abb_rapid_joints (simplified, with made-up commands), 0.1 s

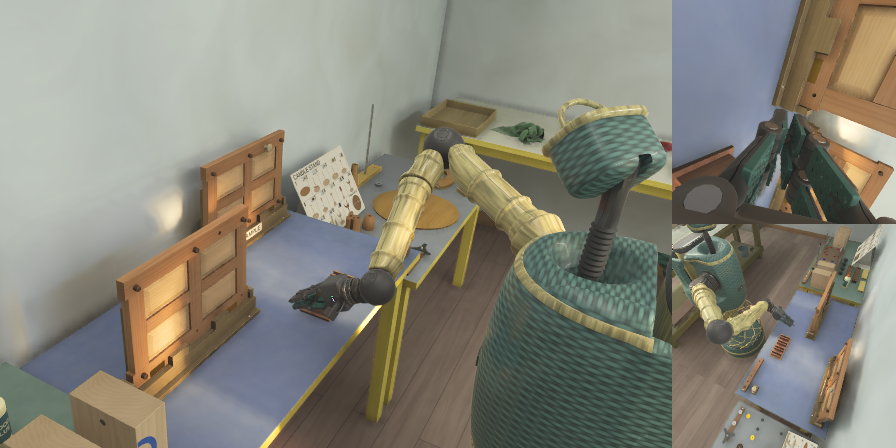R joints 109 37 55 137 23 83 26, 676 -89 102, 87 -1 -49, 49 0 87, 6. Torso joints 529. Base. Camera 88 1049 995, 36 -81 -46, -89 -45 8
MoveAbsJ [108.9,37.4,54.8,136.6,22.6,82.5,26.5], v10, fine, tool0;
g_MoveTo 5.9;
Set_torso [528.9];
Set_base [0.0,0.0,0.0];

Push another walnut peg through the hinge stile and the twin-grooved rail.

MoveAbsJ [105.4,29.8,55.4,133.3,17.0,89.1,30.8], v400, fine, tool0;
g_MoveTo 0.1;
Set_base [0.2,0.0,0.0];
